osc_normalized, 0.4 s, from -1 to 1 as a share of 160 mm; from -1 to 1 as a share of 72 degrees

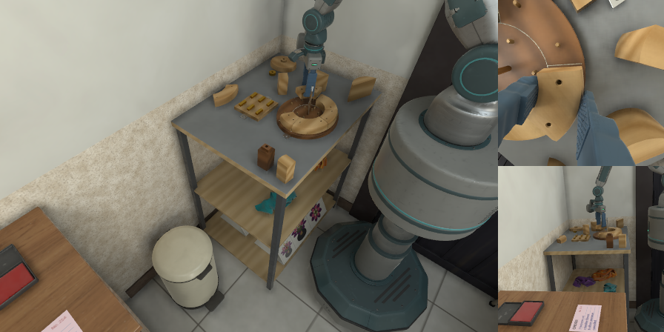R 526 40 68, 4 -3 -100, 81 -58 5, 49. Base. Camera -133 792 705, 54 -39 -75, -59 -81 0

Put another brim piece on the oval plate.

[-0.014, -0.004, -0.107, 0.000, 0.000, 0.000, 0.12, 0.000, 0.000, 0.000]
